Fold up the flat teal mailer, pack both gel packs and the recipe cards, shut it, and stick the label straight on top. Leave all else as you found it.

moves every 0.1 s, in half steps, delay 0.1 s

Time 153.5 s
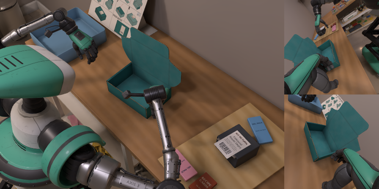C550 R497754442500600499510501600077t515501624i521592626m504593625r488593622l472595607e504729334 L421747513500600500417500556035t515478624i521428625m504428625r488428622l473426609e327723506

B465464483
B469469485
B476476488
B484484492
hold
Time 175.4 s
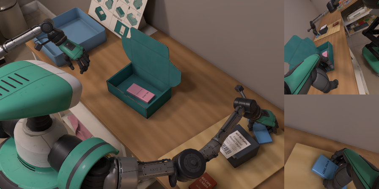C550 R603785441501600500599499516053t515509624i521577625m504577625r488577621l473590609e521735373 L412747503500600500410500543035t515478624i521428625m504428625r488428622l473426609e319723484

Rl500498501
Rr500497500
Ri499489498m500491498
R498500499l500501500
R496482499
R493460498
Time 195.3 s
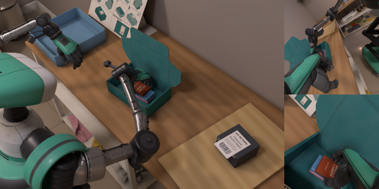C550 R477779499500600500561500579053t515512624i521580626m504580625r488580622l473576609e485744398 L403747511500600500415500553035t515478624i521428625m504428625r488428622l473426609e309723503

hold
R500502500t501516498i499491499m500495499
Rt500506500i500497500m500498500r500499500
Rt500499500i500501500m500501500r500501500l500501500
Rt500499500i500502500m500502500r500502500l500502500
Rt500499500i500502500m500502500r500503500l500503500
Rt500498500i500502500m500503500r500503500l500503500
Rt500496500i500504500m500504500r500505500l500505500
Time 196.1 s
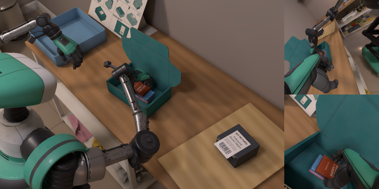C550 R478780499500600500561500579058t515510624i521582626m504583625r488583622l473579609e485745397 L403747511500600500415500553035t515478624i521428625m504428625r488428622l473426609e309723503

Rt500497500m500503500l500507500
Rt500499500r500502500
hold
Rl500502500
Rl500502500
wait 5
R498498501
hold
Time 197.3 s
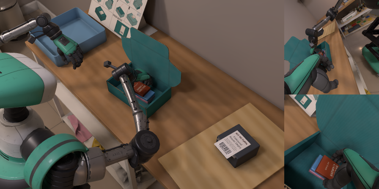C550 R477779499500600500561500579063t515507624i521586626m504585625r488586622l472588609e485745398 L403747511500600500415500553035t515478624i521428625m504428625r488428622l473426609e309723503

hold
hold
R499466498t500506500i500495500m500494500r500495500l500495500 L528490510496480499500t500496500i500504500m500505500r500504500l500504500
R501430498t500511500i500490500m500489500r500489500l500489500 L554480521492460500500
R507398494502500501500t500512500i500489500m500488500r499488500l500489500 L571476527487448500500t500496500i500504500r500504500
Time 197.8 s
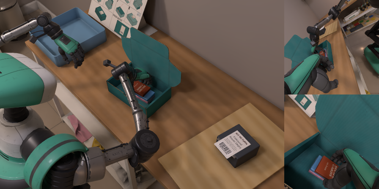C550 R477773499500600500561500579054t515512625i521581626m504580625r488582622l473583610e485742398 L408746513500600497409501542030t515476624i521431625m504431625r488430622l473429609e313725505

R518394482503498503500t500511500i500488500m500488500r500488500l500489500e519456494 L571476527487446500500t500497500i500501500m500501500
R542400458505496509500t500510500i500494500m500495500r500494500l500496500e533462463 L571476527487446500500t501490498i500505499m500502499
R566414434508496512500t500503500i500494500m500495500r500494500l500496500 L570474525489446499500t500499500i500500501m500501500
R580426420511496516500t500503500i500496500m500497500l500496500 L572474525489446499500t500494499i500504500m500502500
R584430417511494517500t500502499i500497499m500498499 L573474526489446499500t499505501i500498500m500499500
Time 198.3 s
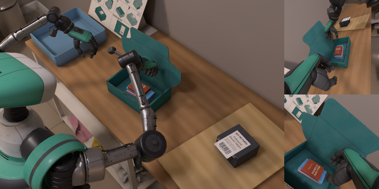C550 R488750488493600506560499580030t515524625i521569626m504569625r488569622l472572609e493735388 L426740519504599487400503497021t515470624i521433626m504434625r488432622l473430609e325727510

R586432418511494517500t501511497i500494498m500497499 L571476527489446499500i500499500m500499500
R589436426510496520500t500501500i500499500m500499500 L569476529489446499500
R599440454512502526500t500506499i500496500m500498500 L572476533487446500500
R608448491514508531500t500509498i500494499m500497499e504476499 L576476538485448498500e571484508
R608466539513516538500t499498501i500502501m500501501e497470547 L582480553478452496500e579482506
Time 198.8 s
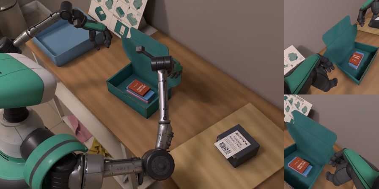C550 R509735474476596515558502581021t516530623i521565625m504566625r487568622l472570610e497733374 L442734526511597479410501457026t515473624i521432625m504433625r488432622l473430609e338727512

R595482568511520536500i500504501m500502501 L586482566473456493500
R558496556505516525500 L589488582469462493500
R523496527 L583488584468470491500
L554492555479482492500
L521494521
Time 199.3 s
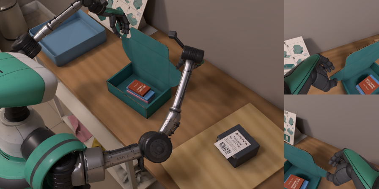C550 R524732484458588525565510575025t514527625i521567626m504567626r487568622l472570610e495727386 L464731543525588460428489432026t515474624i521432625m504433625r488432622l473430609e365721511

hold
hold
L500500500500500500500
hold
hold
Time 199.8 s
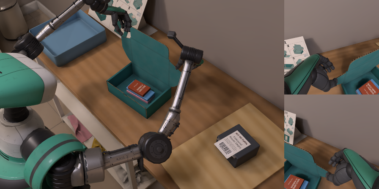C550 R524732484459588525566510575025t514527625i521567626m504567626r487568622l472570610e495727386 L464730544526588460428490431026t515474624i521432625m504433625r488432622l473430609e365721511

R493516504 L497516497
R486532510 L494534493
R483544513 L496544493
R485540513 L502538491
R488538508 L505536490
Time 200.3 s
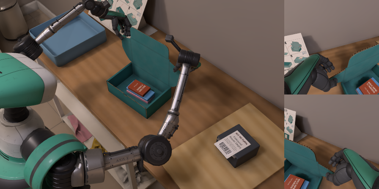C550 R521739486459588525566510575025t514527625i521567626m504567626r487568622l472570610e495731385 L464737543526588460428490431026t515474624i521432625m504433625r488432622l473430609e362726511

R491534505 L505534488
R494522502 L504522493
R496510501
hold
hold
hold
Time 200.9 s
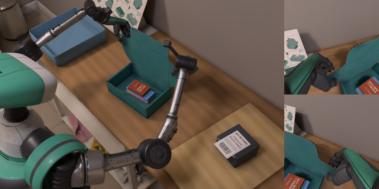C550 R520744487459588525566510575025t514527625i521567626m504567626r487568622l472570610e494734385 L465742541526588460428490431026t515474624i521432625m504433625r488432622l473430609e362728511

hold
hold
L498496501
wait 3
Rt501504500i500496500m500497500r500496500l500497500 Lt500498500i500503500m500502500r500503500l500503500
Rt501506500i500494500m500495500r500494500l500495500 Lt500496500i500505500m500504500r500505500l500505500
Ri500494500m500494500r500494500l500494500 Lt500496500i500505500r500505500l500505500
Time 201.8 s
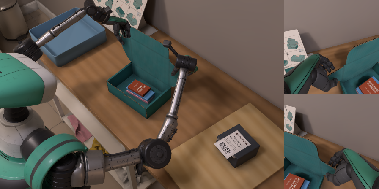C550 R520744487459588525566510575024t515527625i521567626m504567626r487567622l472569610e494734385 L465742541526588460428490431025t515473624i521433626m504433625r488433622l473430609e362728511

Rt500505500i500493500m500494500r500494499l500494500 Lt500496500i500506500m500504500r500505500l500505500
Rt500505500i500494500m500494500r500494499l500494500 Lt500496500i500506500m500504500r500505500l500506500
Ri500493500m500494500r500494500l500494500 Li500506500m500504500r500505500l500506500
Rt500505500i500493500m500494500r500495500l500494500 Lt500496500i500506499m500504500r500505500l500506500
Rt500505500i500494500m500494500r500495500l500494500 Lt500496500i500506499m500504500r500505500l500506500
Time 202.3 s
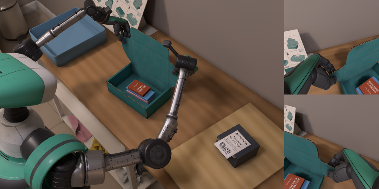C550 R520744487459588525566510575005t515536625i521556626m504557626r487557622l472559610e494734385 L465742541526588460428490431011t515467624i521443626m504440625r488442622l473440609e362728511

Rt500505500m500494500r500495500l500495500 Lt500496500i500505500m500504500r500505500l500506500
Rt500503499i500495498m500499499r500493500l500493500 Lt500498500i500504500m500504500r500505500
Rt500507497i499494498m500499498r500494500 Lt500501500i500503500m500504500r500504500
Rt501512495i499493497m500499498 Lm500504500
Rt501515495i499495498r500498499 Lt500498500m500499500r500503500l500502500
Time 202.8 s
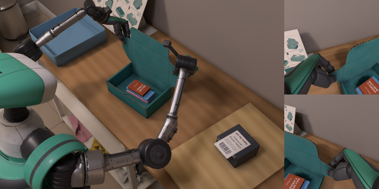C550 R520744487459588525566510575000t515536625i521550626m504552625r487549622l472550610e494734385 L465742541526588460428490431003t515465625i521449625m504446625r488448622l473447610e362728511

Rr501498499 Lt501492498i500502499m500499499r500503500l500503500
Rt501513495 Lt501488497i499504498m500500499
Lt501487496i499505498m500502499r500503499
hold
Li500506498r501504498
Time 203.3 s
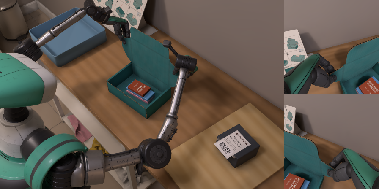C550 R520744487459588525566510575000t515537624i521550625m504552624r488549622l472549610e494734385 L465742541526588460428490431000t515463624i521449625m504447624r487450622l473450610e362728511

hold
hold
R494498493500516500500 L495500491498484501500
R486498488499530502500 L489500484498468501500e468498505
R481498485499538502500 L485498477499460502500
R477498486499540502500 L487498477497460503500
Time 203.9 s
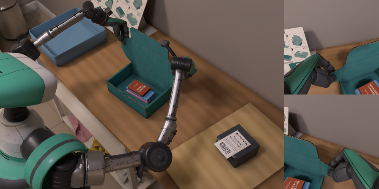C550 R519744486462588529575511565000t515537624i521550625m504552624r487550622l472549610e495735382 L463742540531588464438490422000t515463624i521450625m504448624r487450622l473450609e359728512

R476498490499540502500i500498499 L491500476496462501500
R475498493499540502500 L495500475496462501500
R474498495499540504500 L496500472496460501500
R470498498499540504500t504513496r501495498 L500500471496460501500
R470498503499538504500 L502500470496462501500
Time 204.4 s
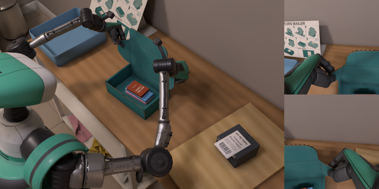C550 R515744483473587540593513535000t513537624i521550625m504552624r487551623l472549610e495737378 L461742536541588474469487406000t514463624i521449625m504448624r487450622l473450609e354728512

R468500505499538504500e497496520 L505500469496462501500
R469500507499538504500 L508500471496462499500
R469500509499538504500i500493497m500499499r500499499 L510502470496462499500
R470500511501538504500 L512502471496462499500t502491497r499500500e536492494
R471502515501538504500 L516502470496462501500e541490492
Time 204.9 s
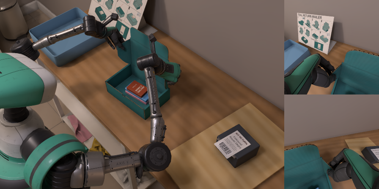C550 R509743483487587548599516498000t516538624i521553626m504551624r488547621l472549610e494736384 L461741530549587489506484401000t515462624i522446626m504448624r488453621l473450609e360728512

R470502517501538504500 L517504474496462499500
R469504515501534504500 L517506472496466499500t500492497r500501500
R462512505506524498500 L504512463500476494500
R453520491512512492500t498511497 L490522453507488489500
R445532477517502489500 L476534447514496483500t498493498
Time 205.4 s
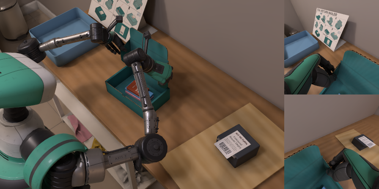C550 R505744484501585553595515473000t518538624i522556627m504551623r488548621l472549610e491737390 L462742525553585502531484406001t518462624i522443627m504448624r487453621l473450609e366727510

R445542470517496487500 L470544448516502483500
R450552471517494487500 L469552453514504483500e449532505
R457558473516494485500e502536443 L471558459514506485500e451528502
R463566475514492485500e501532439 L473564464514506485500e449530498
R470568478514490485500e498528436 L474566470517510487500e446530495
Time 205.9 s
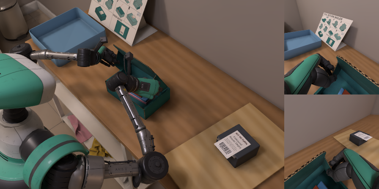C550 R494754474515573566596504474002t516537625i522557627m504551623r488548621l472549610e492747375 L453752515566574517530495405004t517463624i522442627m504448624r487454621l473450609e352736511

R478568475511484482500e497524428 L474564476519516488500e439526493
R484564475511480480500e496516424 L474560483520520490500e438518494
R489544484505484488500 L484540488513516494500t498492497i498514495r500499500
Rt502513496i498488496 L496520493
hold
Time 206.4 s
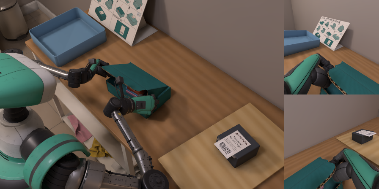C550 R491764469518566573598493482002t516537625i522557627m504551623r488548621l472549610e491751363 L448763512573566520521507402004t516464624i522443627m504448624r487453621l473450609e341740510

R496506501498496501500
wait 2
L503502495
Rt500507498i499494498
R498502501t499500500i500501500
Rt500499500m500501500r500501500l500501500
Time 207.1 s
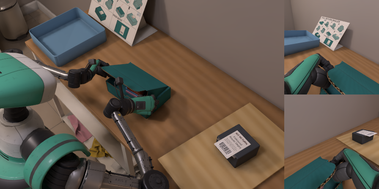C550 R491765469517566573598493483003t516536625i522557627m504551623r488548621l472549610e491751362 L448763512573566520521506402004t515464624i521443627m504448624r487453621l473450609e341740510

Rt500499500i500502501m500502500r500502500l500502500
R498500501t500498499i500502500m500503500r500503500l500503500
R498500499t500498500i500506501m500504500r500504500l500504500
R498498499t500492500i499507499m500510501r500514501l500510500
Rt500488500i499508496m500515502r500518501l499518500
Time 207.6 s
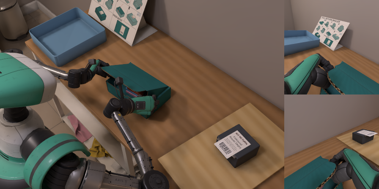C550 R490764469516566573599493484013t516532625i522564628m504556624r488553621l472554610e491751362 L448763512573566520521506402004t515464624i521443627m504448624r487453621l473450609e341740510

Rt500484499i499516495m500515501r500520501l499521500
R500498500t499483500i500518497m500515501r500519500l500518500
R496494493t499482499i500518500m500518500r500519500l501520500
R490486482t500482500i500515501m500520501r500515500l500516499
R490480465500494500500t500482500i500514501m500522500r500516500l501516497
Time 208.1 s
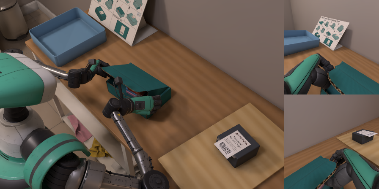C550 R489763468516566573599493484062t515507624i521587625m504583625r488584622l472587610e491751361 L448763511573566520521506402004t515464624i521444627m504448624r487453621l473450609e341740510

R493472450501484502500t501487501i500515501m500519500r500515499l500514494
R515472439498472501500t500491500m500512500r500513499
R543478433494460502500r500509500e497404355
R551472445485458505500e491398378
R536454468471462507500r500502500l500504498e497424442
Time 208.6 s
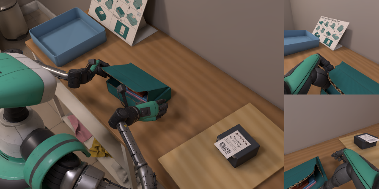C550 R494757454497570572600495509094t515493625i521602626m504602626r488602622l472597606e491734335 L448763511573566519520506402004t515464624i521444627m504448624r487453621l473450609e341740510

R514438498461468508500e515462516
R500434515455472509500
R490434522451476510500
R486434523450476508500
R484436530450474507500
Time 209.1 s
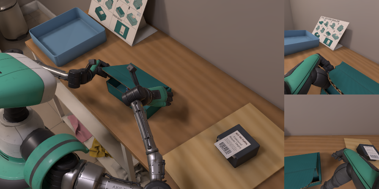C550 R494742455477590538595511531094t515493624i521602626m504602626r488602621l473600605e497729351 L448763511572566519520506402004t515465624i521444627m504448624r487453621l473450609e341740510

R480442539452474506500
R470460559455474503500e500446634
R457484581462472499500e488438622
R450504600472472496500e477438618
R448520612482474495500e465458615
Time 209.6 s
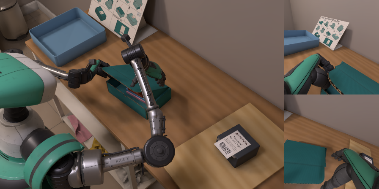C550 R485735470471596498585526546094t515493624i521602626m504602626r488602621l473600605e497716383 L448763511572566519520506402004t515465624i521444627m504448624r487453621l473450609e341740510

R449530615486478494500e454476612
R446534614488478493500
R456526590492482494500
R475516549497490497500
hold
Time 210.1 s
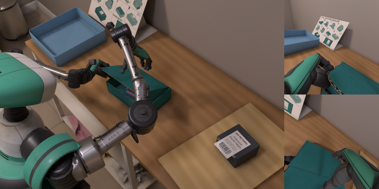C550 R475741492477596483578529556094t515493624i521602626m504602626r488602621l473600605e485712406 L448763511573566519520506402004t515465624i521445627m504448624r487453621l473450609e341740510

Lt499490497i499513495
hold
hold
hold
R501508498 Lt500495499i500506498
